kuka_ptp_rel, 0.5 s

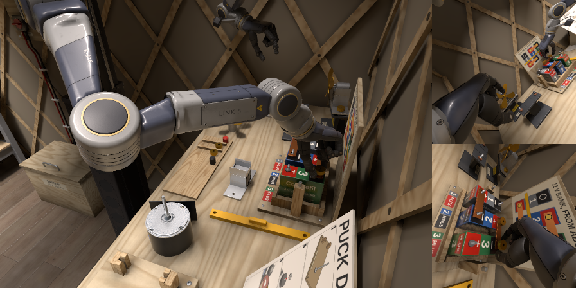R joints 32 60 -89 75 56 -44 -23, 588 -64 133, 28 -15 -95, 45 89 -1, 16, tips 16 26 124, 16 69 125, 6 44 74, -10 40 66, -22 39 59. L joints 20 99 131 116 -59 -116 -164, 364 346 260, 48 -21 -85, -78 35 -52, 31, tips 15 -15 125, 15 -78 125, 6 -43 74, -10 -41 66, -22 -39 59. Torso joints 711. Base. Camera 579 -625 574, -34 75 -57, 92 38 -5

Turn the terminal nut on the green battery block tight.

R: PTP_REL {A1 -3.81, A2 1.56, A3 7.02, A4 -14.61, A5 33.43, A6 -11.95, A7 -55.17}
R: GRIP(15.7)
L: PTP_REL {A1 0.01, A2 -0.01, A3 -0.01, A4 0.05, A5 -0.02, A6 -0.05, A7 -0.06}
L: GRIP(30.3)
